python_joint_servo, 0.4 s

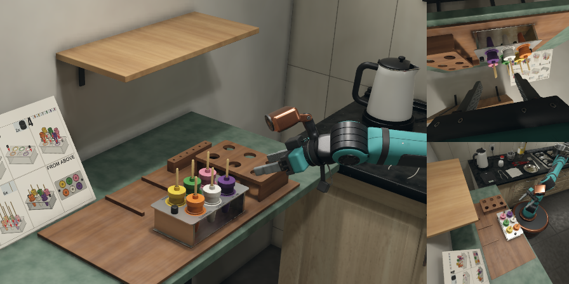R joints -50 -38 126 -34 38 40, 373 253 1090, 78 40 -48, -45 89 0, 70. Camera -778 1282 1885, 72 -54 -43, -58 -81 4
arm.servo_j([-0.875, -0.665, 2.205, -0.601, 0.662, 0.698])
arm.gripper.move(0.070)

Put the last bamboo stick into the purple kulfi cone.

arm.servo_j([-0.880, -0.662, 2.204, -0.608, 0.662, 0.707])
